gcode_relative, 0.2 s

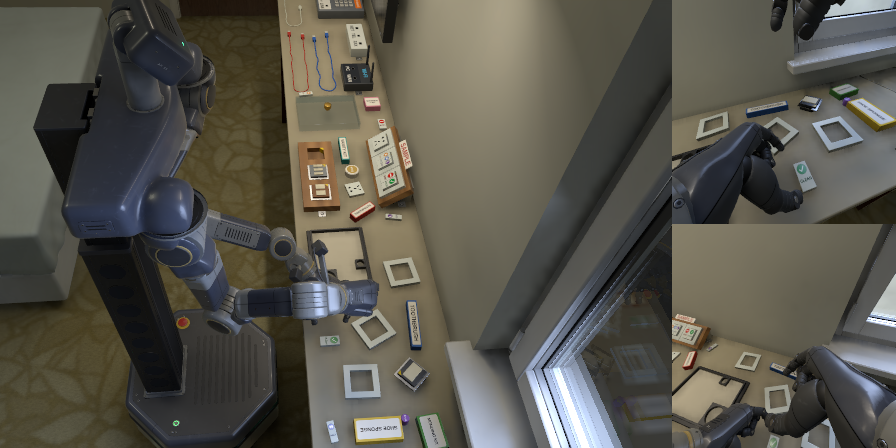R 435 -203 240, 0 53 -85, 100 0 0, 40, tips 15 9 124, 15 85 125, 6 43 74, -10 40 66, -22 39 60. L 392 -170 63, 0 -50 -87, -100 0 0, 42, tips 15 -8 124, 15 -86 125, 6 -44 74, -10 -41 66, -21 -39 59. Base. Camera 257 -897 1327, 11 63 -77, 99 -11 6

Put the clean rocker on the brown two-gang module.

T1 G91 G1 X0.0 Y0.0 Z0.0 A0.0 B0.0 C0.0 S39.8
T2 G91 G1 X-0.5 Y-4.5 Z-7.6 A0.0 B0.0 C0.0 S41.9
